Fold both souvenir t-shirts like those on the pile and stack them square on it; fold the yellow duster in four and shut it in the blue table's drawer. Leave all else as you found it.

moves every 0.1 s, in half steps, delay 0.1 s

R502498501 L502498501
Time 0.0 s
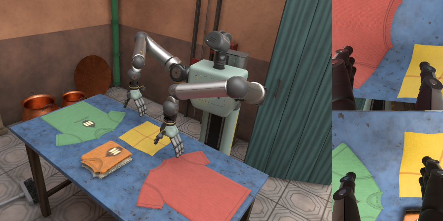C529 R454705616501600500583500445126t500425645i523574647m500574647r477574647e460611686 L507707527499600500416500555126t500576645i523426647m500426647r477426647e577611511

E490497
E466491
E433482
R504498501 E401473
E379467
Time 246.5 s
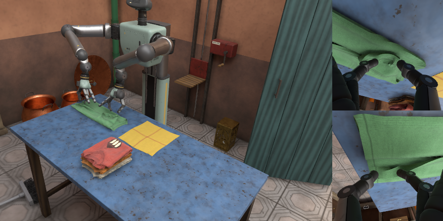C529 R360718662491595471580489441036t500472645i523602629m500526646r477599632e323617736 L422714629484595475596509473036t500528645i523398629m500474647r477400632e474607601

R510464508512500497500 L542466480511514495500
R509460506511500495500 L542464477510514493500r500498498
R507462507511502495500 L541464478508514495500
R505474504 L526476488505510497500
R504492502503500501500
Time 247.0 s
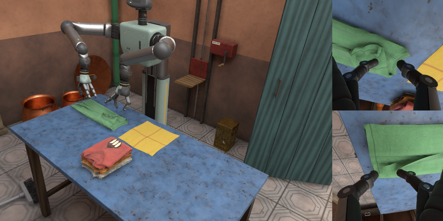C529 R362708664495598481579493439036t500472645i523602629m500526646r477599632e324610733 L432705624486598486591507460036t500528645i523398629m500474647r477400631e497601598

hold
hold
R499498503
L501498502
Lt500502501i500501501m500498501r500499499
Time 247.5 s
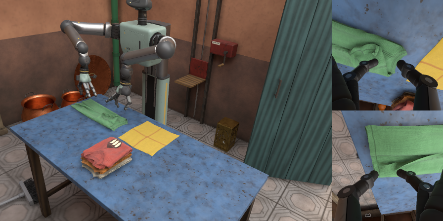C529 R362707664494598482579493439036t500472645i523602629m500526646r477599632e324609732 L433704623486598487591507459036t500528645i523398629m500474647r477399631e499600598

Lt500514504i500508506m500486503r500505504
Lt500527504i500517512m500474503r500516510
Lt500538501i500523514m500461500r500522513
Lt500534498i500520511m500465497r500519510
Lt500523496i500513506r500512505
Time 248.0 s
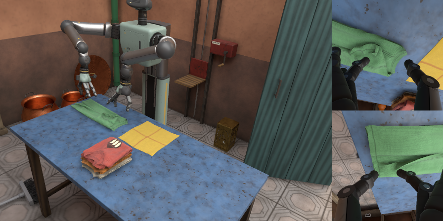C529 R362707665494598482579493439036t500472645i523602629m500526646r477599632e324609733 L433704623486598487591507459084t500550650i523413640m500448650r477414641e499600598

Lt500514496
Lt500509497
Lt500505498
Rt500498501i500499501m500503501r500501499 Lt500502499
Rt500486504i500492506m500514503r500496503
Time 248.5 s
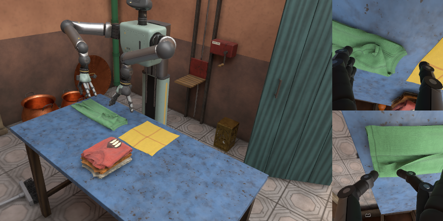C529 R362707665494598482579493439036t500472645i523602629m500526646r477599632e324609733 L433704623486598487591507459126t500575645i523426646m500426647r477426646e499600598

Rt500473504i500482512m500526503r500486509
Rt500462501i500476515m500539500r500480512
Rt500466497i500480511m500535497r500484508
Rt500477496r500492502
Rt500487497r500499499
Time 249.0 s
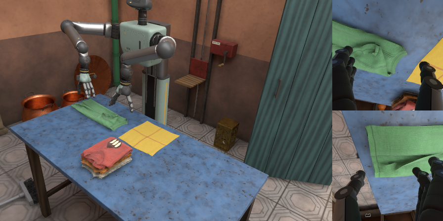C529 R362707665494598482579493439109t500438649i523580644m500564649r477576647e324609733 L433704623486598487591507459126t500575645i523426646m500426647r477426646e499600598

Rt500491497
Rt500495499r500501499
R503498501t500502499i500495501m500497500r500496500 L502498499500502500500t500497500i500504500m500503500r500504500e501494502
R506498501t500507500i500492501m500493500r500493500 L501498494501508497500t500493500i500508500m500507500r500508500
R507498500t500510500i500490500m500490500r500490500 L499496491501512497500t500490500i500510500m500509500r500510500
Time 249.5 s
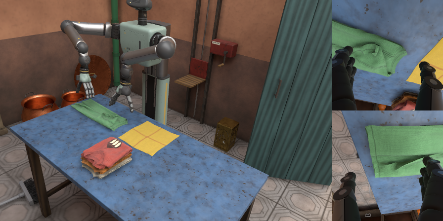C529 R362707664494598482579493439126t500425645i523574647m500573647r477573647e324609732 L433704623486598487591507458126t500574645i523427647m500427647r477428647e499600599

R506498498t500510499i500490499m500490499r500490499 L498496489499516498500t500489500i500510500m500510500r500510500
R507498500502500499500t500509499i500490499m500490499r500490499 L500498488499516498500t500491500i500510500m500510500r500510500
R507496500t500507500i500490500m500490500r500490500 L498498487501518497500t500493500i500510500m500510500r500510500
R509496499t500506500i500490500m500490500r500490500 L498498487501518497500t500494499i500511500m500510499r500511500
R509496499501500502500t500506500i500489500m500489500r500489500 L498498487501520497500t500494499i500511500m500510499r500511500
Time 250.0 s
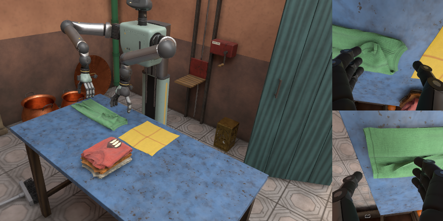C529 R364707664495598483579493439100t500439645i523557646m500557646r477557646e325609731 L433703620487599489584505445100t500561646i523443647m500443647r477444647e500599599

R511498498t500507499i500489500m500489500r500489500 L497498485501520497500t500493499i500511500m500511500r500511500
R511498498t500508499i500488500m500489500r500489500 L497498485499522498500t500492500i500511500m500511500r500511500
R512498500502500499500t500509499i500488500m500488500r500488500 L497496485499522498500t500491500i500512500m500511500r500512500
R513496498503500501500t500509500i500488500m500488500r500488500 L497496485501524497500t500491500i500512500m500512500r500512500
R512496497t500510500i500488500m500488500r500488500 L495498484501524497500t500490500i500512500m500512500r500512500e498492501
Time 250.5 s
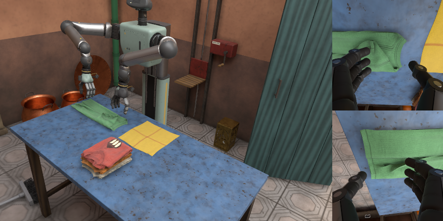C529 R366706663495599484579494439074t500449645i523540647m500540646r477540647e326609728 L432703615487599491571503430074t500551645i523460647m500459646r477461647e502599599

R514498496t500510500i500489500m500488500r500488500 L496498483499524496500t500490500i500512500m500512500r500512500
R514498496502500499500t500510500i500495500m500495500r500495500 L495496484499526496500t500490500i500505500m500510500r500505500
R515498497t500510500i500495500m500495500r500495500 L495498484501528497500t500490500i500505500m500505500r500505500
R517498496503500501500t500511500i500496500m500497500r500497500e508490480 L496498483501528497500t500489500i500503500m500503500
R516498495t500512500r500497500 L497498485499528496500t500488500
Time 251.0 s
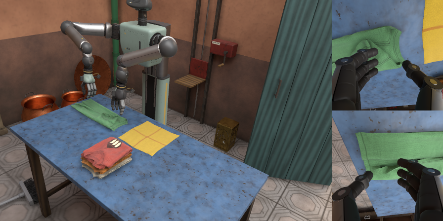C529 R370706662495599486579495439047t500462645i523527647m500527647r477527647e328609723 L430703610489599495552501414046t500538645i523473647m500474647r477474647e502598599

R517498493t500502500m500498500r500497500 L496496483499528496500t500498500i500502500m500503500r500502500
R517498493503502501500t500501500m500499500r500499500 L495498484499530496500t500495498i500504499m500504499r500503499
R517498493t500502500 L495498484501530497500t500497500i500501500m500501500r500499500
R519498492t500502500i500499500 L496498486501530497500t500497500r500500499
R522498493t500506498i500497499m500497499r500497499 L496498486499532496500t500495499i500502500m500501500r500502500
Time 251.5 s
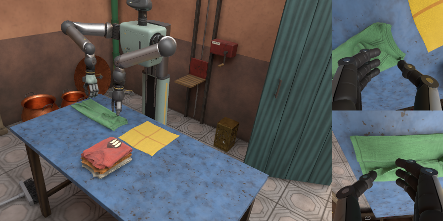C529 R374706659494599488578497438037t500470645i523524647m500524646r477524647e331607717 L429703605492600497526500403033t500528644i523478646m500478646r477477646e500597599

R522498493503500501500t500503500i500501500m500501500r500501500e517490475 L494498487499532496500t500498500i500499500m500499500r500499500e479488502
R521500491t500502500i500499500m500499500r500499500e519484471 L494498487499532496500
R519498490t500505499i500498500m500498500r500498500e522486471 L494496487499532496500
R521498489502500499500t500501500i500501500m500501500r500501500e518486476 L495498489499532496500
R522498490503500501500e520494472 L496498491499532496500
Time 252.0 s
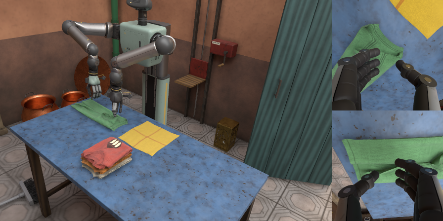C529 R380706656493599489578498438031t500474644i523522646m500522646r477522646e335605710 L427703601495600499496499400031t500526645i523477646m500477646r477476646e496595600

R522498490503500501500 L495498492499534496500e486512497
R523498487 L496498493501534497500e486518497
R525500486 L496500493501534497500
R523498487502500499500 L495498496501534497500
R523498487 L495498496499536498500
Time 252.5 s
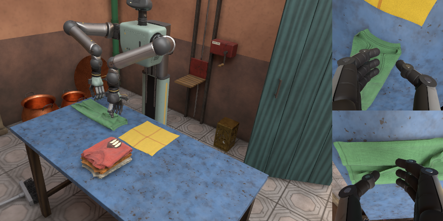C529 R386706653494599491578500438032t500475644i523524646m500524646r477524646e340604704 L426703598499600500464500407031t500526645i523476647m500476646r477476646e492596600

R526498485 L495498496499538498500
R530500483 L493500497500538500500e492512498
R531500482 L493500497500538500500
R532500479 L496502498500538500500
R533500478 L493500500500540500500
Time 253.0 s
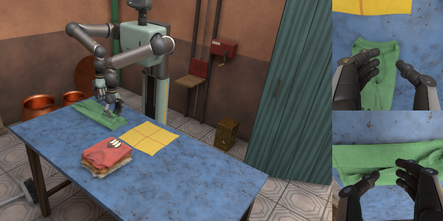C529 R394706648494600492578500438032t500475644i523524646m500524646r477524646e346605697 L424703597500600500434500425031t500526645i523476647m500476646r477476646e490596600

R535502480502502499500 L491502501500538500500
R536502479e534496471 L491502501500538500500
R538500478499500498500e539480472 L493502500500538500500e495518496
R537500476e542480473 L493502500501538502500
R537502476 L493506500500536500500
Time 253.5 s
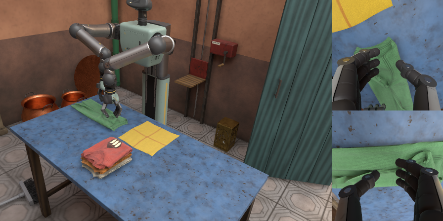C529 R404707641495600493578499437032t500475644i523524646m500524646r477524646e355604689 L422704596500600500411500455031t500526645i523476647m500476646r477476646e487597600

R536502479 L491504501498536501500
R535504480 L491504504500538500500
R533504478 L492504503500538500500
R533502478502500499500 L492506503500536500500
R533502478 L494506502500534500500e493516497
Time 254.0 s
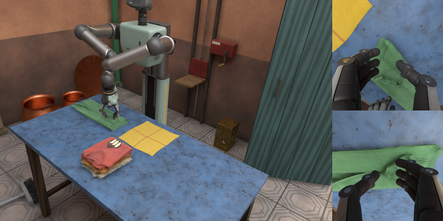C529 R414708634495600493578499437032t500475644i523524646m500524646r477524646e365604682 L420706596500600500401500489031t500526645i523476647m500476646r477476646e484597601

R533504481499500498500 L495504503500534500500
R531504482 L497506502500534500500
R528504484 L495504503500532500500
R525504484 L495504503500532500500
R525504484500502500500 L495506503498532501500
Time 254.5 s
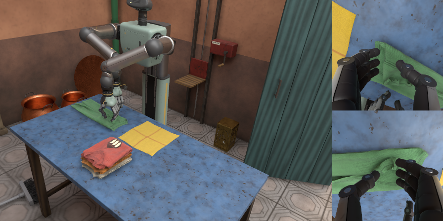C529 R423709628496600493578499437032t500475644i523524646m500524646r477524646e374607678 L419708596500600500402500521031t500526645i523476647m500476646r477476646e482599601

R523504485 L497506502499532503500
R523504487499500498500 L498506501501530502500e494512499
R519504490 L499506503500528500500e498520497
R518504491 L499506503500524500500
R515504490 L499506503500518500500
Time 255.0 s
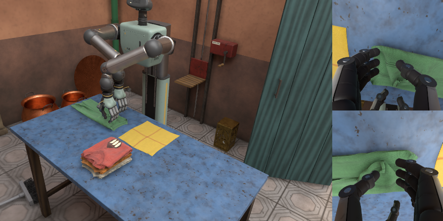C529 R429711624497600493577498437032t500475644i523524646m500524646r477524646e381609675 L418710595500600500413500549031t500526645i523476647m500476646r477476646e482600600

R513506491500500500500 L499506503499512498500
R512510492e520504494 L501510504499508498500
R510512493 L501510504499506498500
R510512493 L499510503500504500500
R509512496 L499512503500504500500
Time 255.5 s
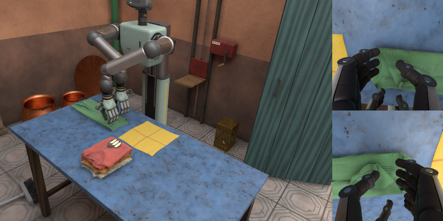C529 R433713620496600493577499437032t500475644i523524646m500524646r477524646e387611673 L418713596501600500419501559031t500526645i523476647m500476646r477476646e480601601

R507512496 L499512503499504498500
R507514496 L499510503497504499500
R507512496 L499510503498504501500
R507510496e509522496 L502510503500504500500
R505510497e505530497 L501508502500504500500
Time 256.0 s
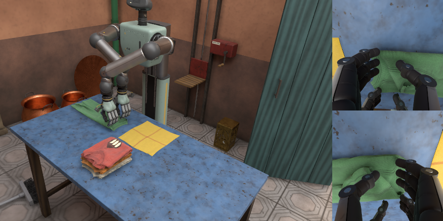C529 R435717619497600494577499437032t500475644i523524646m500524646r477524646e390614672 L418716596501600499422501562031t500526645i523476647m500476646r477476646e479603601

R503508501e502528499 L499506503
R501502502
hold
hold
hold
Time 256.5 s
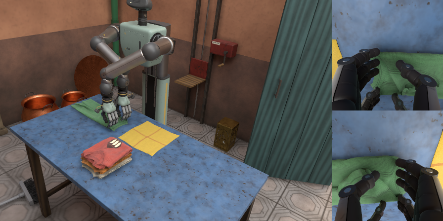C529 R436719618497600493577498437032t500475644i523524646m500524646r477524646e391618672 L418718596501600499423501563031t500526645i523476647m500476646r477476646e478604600

hold
hold
R498498504
R496498505
R498498504
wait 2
R501502504 L501500504
R501504504 L503504505
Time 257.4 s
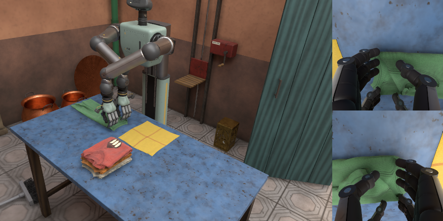C529 R436719618497600493577498437032t500475644i523524646m500524646r477524646e390618672 L418718596501600499423501563031t500526645i523476647m500476646r477476646e479604600

R502506506 L504506507
R502508506 L506506506
R502510506499500498500 L506508506
R502510506 L504510507
R500510507 L502510506
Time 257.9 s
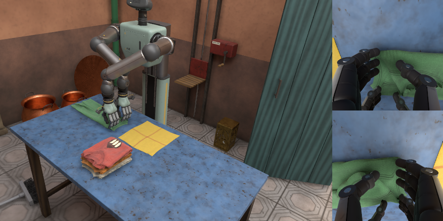C529 R436721618497600493577498437032t500475644i523524646m500524646r477524646e390620672 L419720596501600499423501563031t500526645i523476647m500476646r477476646e479605600

R501510504 L501508504
R499510503 L499508503
R499508503 L499508503
R499508503 L501508502
R499508503 L501508502
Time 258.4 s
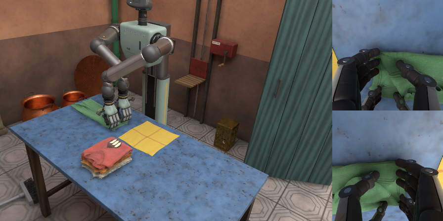C529 R436724619497600493577498437032t500475644i523524646m500524646r477524646e390622672 L419723597501600499423501563031t500525645i523476646m500476646r477476646e479607600

Rt500499501
Lt500501501
hold
Rt500498501i500500501m500500501 Lt500502501
hold
Rt500500501m500499500r500499500 Lt500500501i500501500m500501500r500501500
Rt500504501i500496500m500496500r500495500 Lt500497501i500505500m500504500r500504500
Ri500495500m500494500
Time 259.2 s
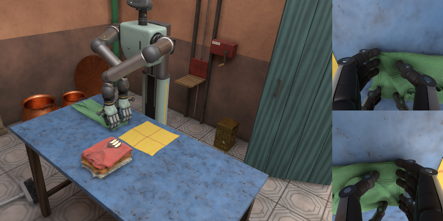C529 R436725619497600493577498436031t500475645i523523647m500524647r477524646e391622672 L419723597500600499423500563030t500524644i523476646m500477646r477476646e479607600

Rt500505500i500495500r500495500 Lt500496500i500505500m500504500r500504500
Rt500505500i500495500m500494500r500495500 Lt500496500i500505500m500504500r500504500
Rt500505500i500495500m500494500r500495500 Lt500496500i500505500m500504500r500504500
Rt500505500i500495500m500494500r500495500 Lt500501500i500505500m500504500r500504500
Rt500499500i500495500m500494499r500495500 Li500505500m500504500r500504500
